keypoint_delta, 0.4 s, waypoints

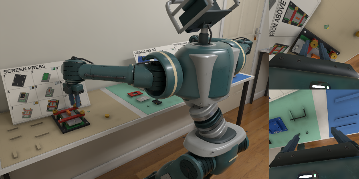R 399 425 1412, 0 100 -1, 82 1 57, 110. L -339 500 1038, 0 100 0, 84 0 -54, 33. Base. Camera 564, -1 37 93, 100 2 0

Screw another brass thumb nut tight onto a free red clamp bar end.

R500500500 L500500500508500529491499472 B500500500
